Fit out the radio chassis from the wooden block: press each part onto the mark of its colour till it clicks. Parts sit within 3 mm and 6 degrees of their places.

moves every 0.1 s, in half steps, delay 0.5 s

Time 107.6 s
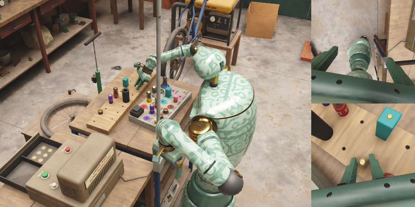C539 R470837696449584481465500594028e567766702 L516767470500600500428500569110e571746438

R501494502
R501476502
R504454499
R521434494
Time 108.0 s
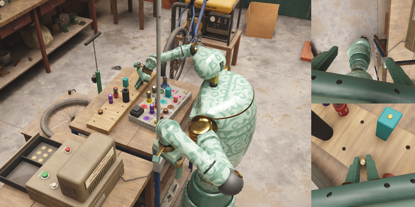C539 R470837696449584481465500594015e567766702 L516767470500600500428500569110e571746438

R544426491
R576438487499496498500
R601456483499494498500
R611470480499494498500
R615474479499494498500
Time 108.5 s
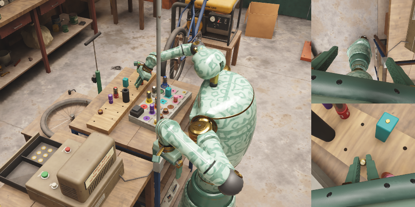C539 R471830696449584481465500594015e570763703 L516767470500600500428500569110e571746438

R615478479499492498500
R615480479499492498500
R615484479499494498500
R615486479500494500500e613522460
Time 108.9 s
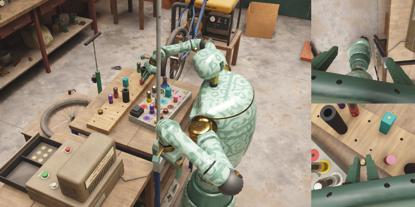C539 R487818694449584480463500593015e590760706 L516767470500600500428500569110e571746438

R617490478499492498500e612528449
R617492478499492498500e607528442
R615500479499494498500e607522432
R609512481499494498500e598514424
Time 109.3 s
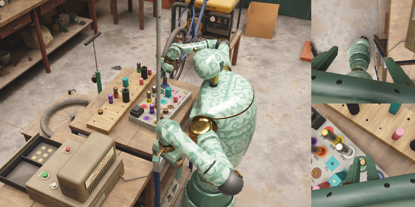C539 R511814690450584478459500591015e614762702 L516767470500600500428500569110e571746438

R573542487e562510447
R531568494
R506566501
R501546502
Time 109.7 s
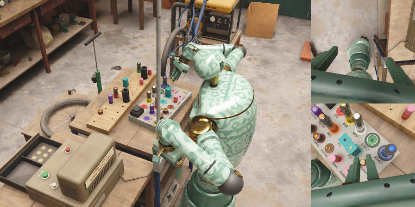C539 R535811686451584476456499590015e637768690 L516767470500600500428500569110e571746438

R503522500
hold
hold
R500500500
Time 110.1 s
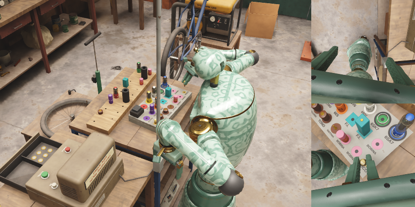C539 R547819683452584475454500589015e645769683 L516767470500600500428500569110e571746438

R500502500
R498510501
R498522504
R500532503
